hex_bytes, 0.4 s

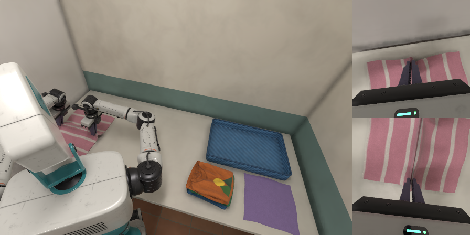R -449 838 711, -20 98 7, 25 -1 97, 7. L -682 838 777, -35 93 10, 26 -1 97, 5. Base. Camera 887, 5 69 72, 100 -7 0

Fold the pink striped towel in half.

83382F5EC7AF8167FCF6C8838176017AE7D2809F9A800800800
